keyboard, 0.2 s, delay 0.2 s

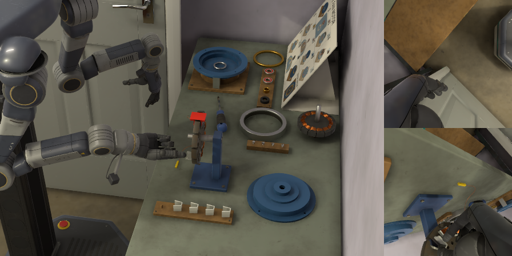R -34 1166 1381, 99 1 -11, 7 70 71, 2, tips 15 34 124, 16 59 125, 6 43 75, -10 40 67, -22 39 60. L -204 1340 1937, -67 68 31, -68 -73 12, 96, tips 15 12 123, 21 -106 124, 4 -106 125, -12 -107 122, -28 -104 102. Base. Camera 2082, 0 61 79, 100 0 0

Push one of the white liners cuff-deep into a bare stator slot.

R> d6 f4 w2 x2 thumb 3 20 -7 index 4 -20 -8 middle 0 0 -3 ring 0 0 -3 little 0 0 -3 L> a1
